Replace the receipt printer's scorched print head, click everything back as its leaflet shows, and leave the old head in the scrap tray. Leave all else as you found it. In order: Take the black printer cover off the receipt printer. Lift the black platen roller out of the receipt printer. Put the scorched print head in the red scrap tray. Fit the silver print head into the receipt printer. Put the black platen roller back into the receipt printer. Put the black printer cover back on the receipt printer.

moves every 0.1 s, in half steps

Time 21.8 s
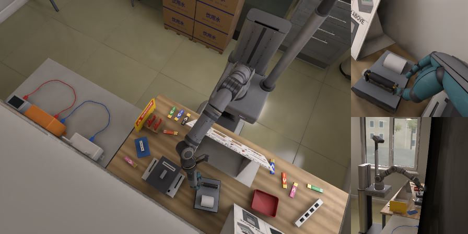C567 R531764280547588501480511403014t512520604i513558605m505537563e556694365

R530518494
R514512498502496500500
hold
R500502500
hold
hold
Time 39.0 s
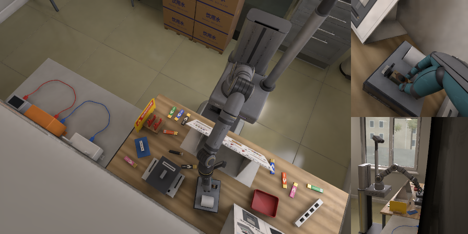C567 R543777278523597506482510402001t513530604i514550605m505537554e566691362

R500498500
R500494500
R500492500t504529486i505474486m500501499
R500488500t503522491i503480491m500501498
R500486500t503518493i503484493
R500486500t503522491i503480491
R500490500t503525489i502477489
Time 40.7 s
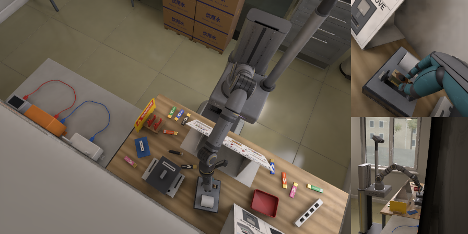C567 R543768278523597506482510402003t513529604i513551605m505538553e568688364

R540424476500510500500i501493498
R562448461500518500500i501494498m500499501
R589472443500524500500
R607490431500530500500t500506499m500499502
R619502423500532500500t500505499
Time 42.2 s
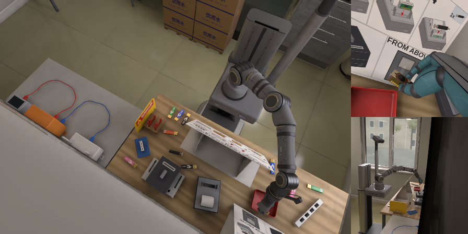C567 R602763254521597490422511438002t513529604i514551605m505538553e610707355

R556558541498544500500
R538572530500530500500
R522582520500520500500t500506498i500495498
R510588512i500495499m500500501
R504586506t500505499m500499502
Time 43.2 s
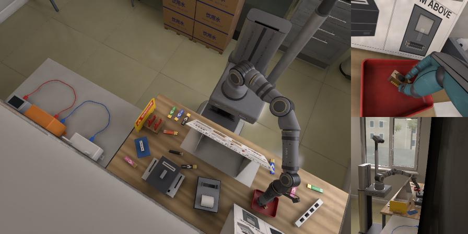C567 R610788260518597486410510457003t513528605i513551605m505537555e619719356

hold
Ri501496499m500500501
Rt500502499i500498499
Rt500499500i500501500m500500499
Rm500500499
Rt500498500i500502500
Rt500498500i500502500
hold
Rt500498500m500500502
R498498500m500499503
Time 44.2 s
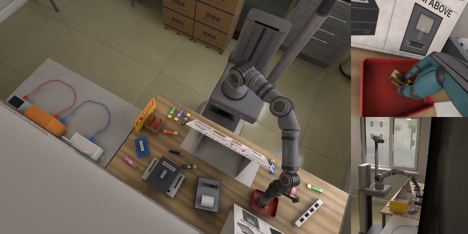C567 R610789260518597486410510457008t513525605i513554605m505537555e619719357

R498484500t500495499i499505500m500500506
R498464500
R498450500t500496500
R498448500m500500502
R498458502m500500502
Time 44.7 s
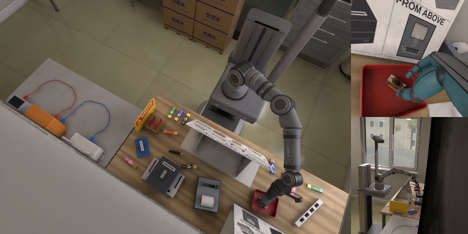C567 R610782260518597485410510457015t512520605i512559605m505536561e619716357

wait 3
R498498500
hold
hold
Rt500499500i500502501m500500502
Rt500491501i500511502m499500512
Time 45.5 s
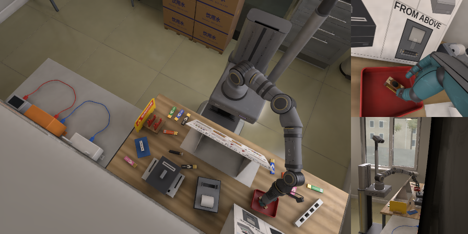C567 R610780260518597486410510457015t512519605i512559605m505536562e619715357

Rt500480501i503521501m498513531
Rt500474499i503524498m498540539
Rt501478497i502519497m499551529
Ri503511497m500537512
Ri503505499m500520501
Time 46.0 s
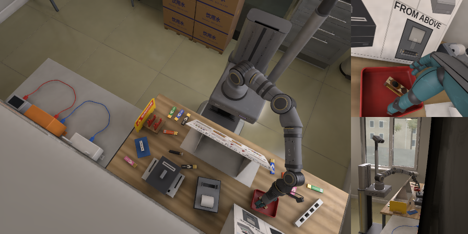C567 R610780260518597486410510457080t513492604i515588604m503581605e619715357

Rm500509500
Rt500499500
hold
hold
R496472500t500505501i500499500m500499500
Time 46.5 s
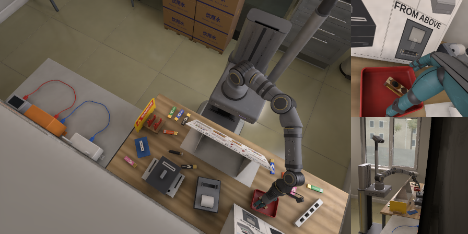C567 R610780260518597486410510457080t513489603i518589604m503590605e619715357

R492442500t500511501i500494501m500493500
R478406498502500500500t500511501i500488501m500488500
R460386498502502502500t500513500i500486501m500488500
R430388495506504504500t500512500i500488500m500488500
R402402491508504504500t500512500i500489500m500488500
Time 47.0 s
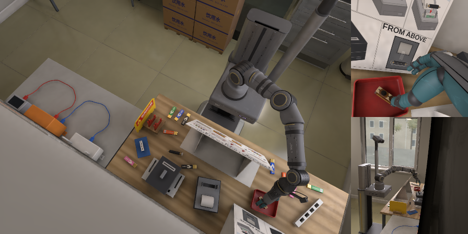C567 R605765260517598486410510457057t513505604i518574606m503576605e616708358

R374432489510506504500t500514500i500489500m500488500
R358458488512506506500t500508500i500488500m500488500
R348480490512506506500i500495500m500495500
R344496494512506506500t500503500i500495500m500495500
R342504502512506506500m500496500
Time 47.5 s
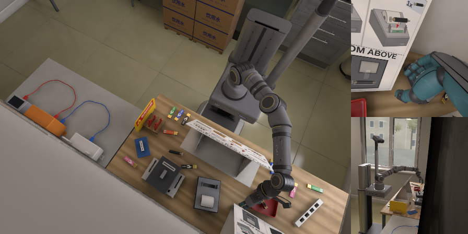C567 R580756258514599493408510461032t513517605i518561606m503562605e602708352

R342508512510506506500t500501500m500499500
R344510526510506504500t500505499i500495499m500497499
R348512540508506504500t500501500i500499500m500499500e460488498
R353514554t500501500
R357516566504504504500i500502500
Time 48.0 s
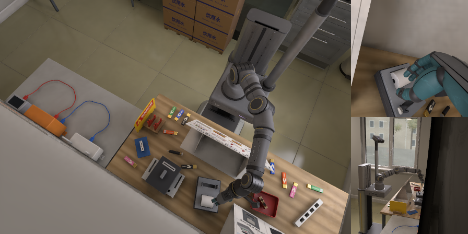C567 R551758262511599499407510465025t513520604i518558605m503559605e591708350

R361516578
R367518585502504502500
R371520591502504502500
R373520595
R373520595502504500500
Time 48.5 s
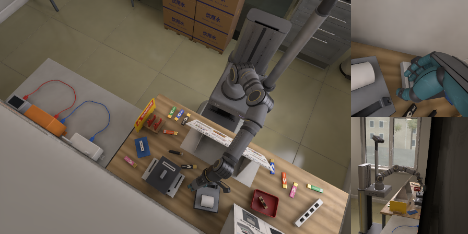C567 R525762278510600500406509468026t513520604i518559605m503559605e587700354

R375520595502504500500
R375520595
R375522595502504502500
R375520595
R373520595502504502500e434498515
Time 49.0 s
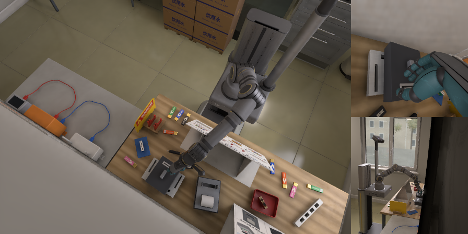C567 R502766295509600501405509470026t513520604i518559605m503559605e576695357

R373520595e430502515
R373520595
R375520595500504500500
R375520595500504502500
R375520595
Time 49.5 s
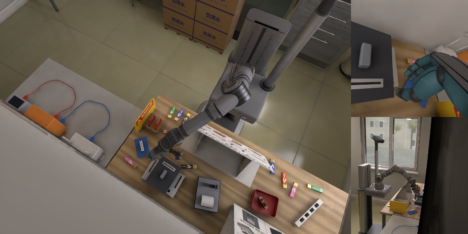C567 R478770313509600501404509472026t513520604i518559605m503559605e562696361

R377522593502504502500
R389524583
R407528571
R435536551
R460542530
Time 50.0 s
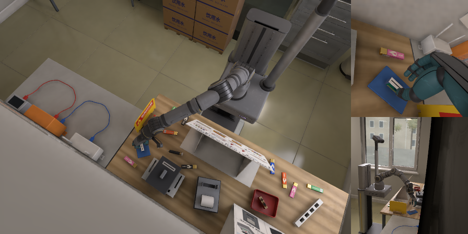C567 R459774327509600502404509474026t513520604i518559605m503559605e547702366

R480534516
hold
hold
hold
R500500500
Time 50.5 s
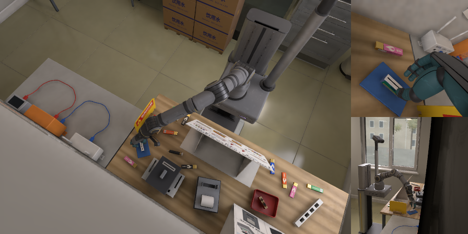C567 R456779330508600502404509474026t513520604i518559605m503559605e545704367

hold
R500502500t500503500i500498500m500497500
R502516498500502500500i500499500m500499500
R502532498t500507498i500496499m500497499
R502544498t499500500i500501500m500499500
R502544498500502500500t500503500i500498500m500498500
R502534500t500498501i500500501m500499500
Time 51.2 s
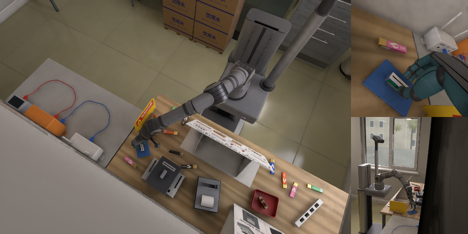C567 R456785330509600502404509475020t513524604i518557605m503556605e544707366

Rt500501500i500499500
Rt500499500
Rt500502500i500497500m500498500
Rt500504500i500496500m500495500
Ri500496500
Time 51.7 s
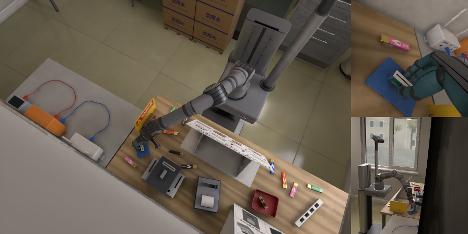C567 R456787330508600502404509475016t513525604i518554605m503554605e544708365

Rt500504500i500495500m500495500
Rt500499500i500496500m500501500
Rm500501500
Rt500504499i500499499m500498499
Rt501510497i500497498m500496499
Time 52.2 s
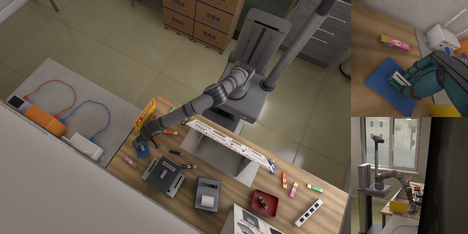C567 R456787330508600502404509475013t513526604i518550605m503552605e544708365

Rt501513496i500495498m500495498
Rt501511497
hold
Ri499494498
hold
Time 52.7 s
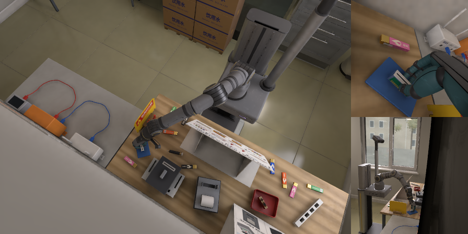C567 R456787330508600502404509475009t513528604i518551605m503551605e544708365

hold
R500474500
R502448498500498500500
R516422490500494500500
R534412480500488500500
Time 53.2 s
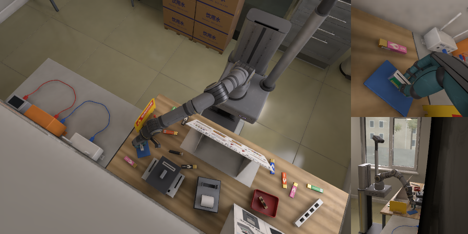C567 R456781329508600502404509474009t513528604i517551605m503550605e545705366

R562420463500478500500
R587436447500468500500
R607454437502460500500
R621466429502454500500
R627472425502452498500
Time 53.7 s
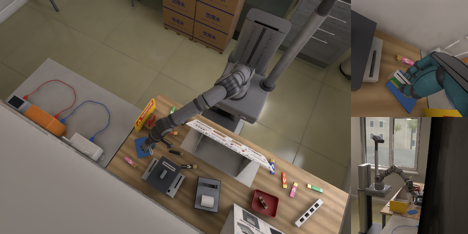C567 R472770320507600504411508456009t513528604i517551605m503550605e555693367

R629474423500450498500e556454511
R629476423500452498500
R631478423500452498500
R631478425500452498500
R631478425500450498500
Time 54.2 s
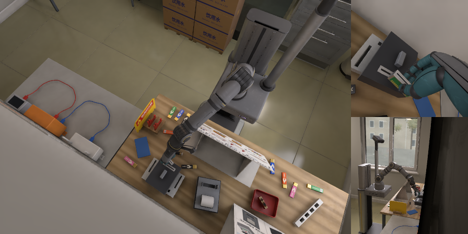C567 R497765305506600506429509430009t513528604i517551605m503550605e565685369

R629478425500450500500
R631480423500450500500t500509497
R631482423500452500500
R631482423500452498500
R629482425500452498500
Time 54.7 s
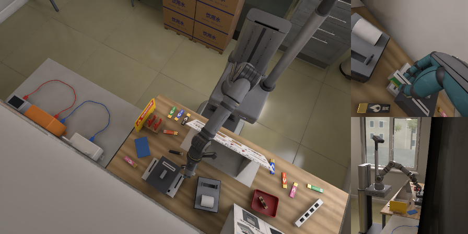C567 R521762291504600508455509411009t513528604i517551605m503550605e571682370

R621486429500454498500
R607496437500458500500
R587508449500466500500
R560532465500476500500
R536554480
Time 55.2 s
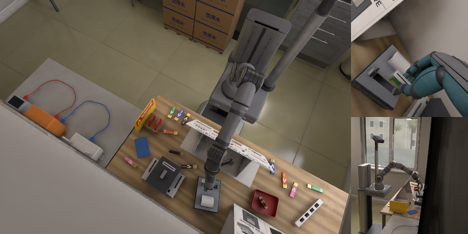C567 R541761279501600509479509403009t513528604i517551605m503550605e574684367

R516566490
R506562496
R502544500
hold
hold
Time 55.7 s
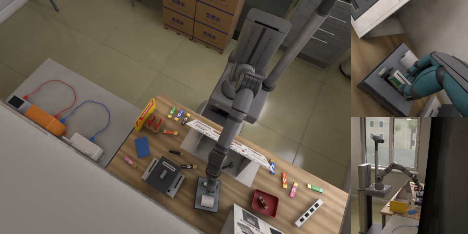C567 R543772278501600509482509402009t513528604i517551605m503550605e572687364

hold
hold
hold
R498502500500494500500
R500504498500492500500
R498506498500492500500
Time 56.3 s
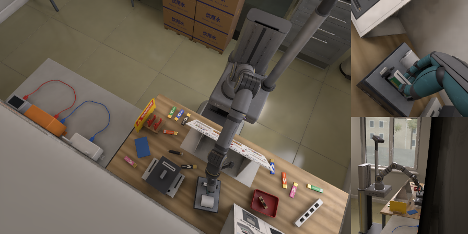C567 R543772278501600509484509402009t513528604i517551605m503550605e572687364

R500508500t499509497
R500508500
R500508502
R498508502
R498508502
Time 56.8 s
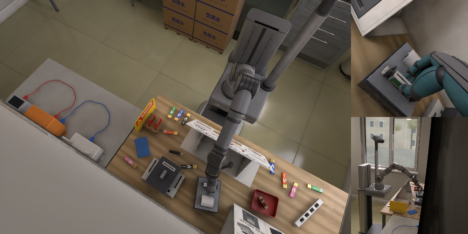C567 R544774278501600509486509401009t512528604i517551605m503551605e571688364

hold
hold
hold
hold
R496502502498502496500
R496500502498504492500
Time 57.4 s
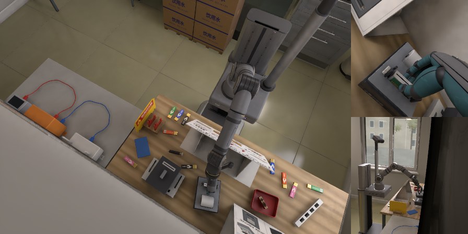C567 R544774278501600509486509401009t512528604i517551605m503550605e571688364

R494500502498504490500
R494502502498504490500
hold
R496504502
hold
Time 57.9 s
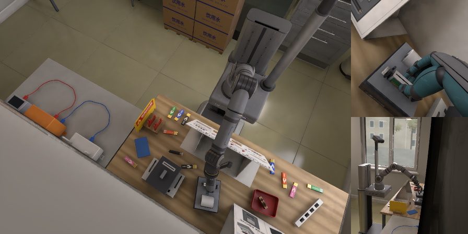C567 R544774278506600507484508402009t512528604i517551605m503550605e569688364

hold
R498504502500500498500t500512496i500492497m500495498
R496506502500502496500t502522491i500486494m501492497
R496510502500502492500t503528487i499481492m501490496
R496512502
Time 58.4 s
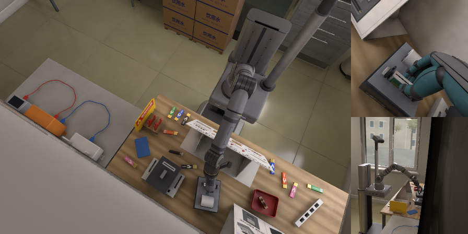C567 R543775278508599507483508402008t513529604i520550605m504550604e568689364

R498514502500502494500t503528486i497482492m500489495
R500518502500500496500i494484493m500491496
R502520502
R502520502
R504522502
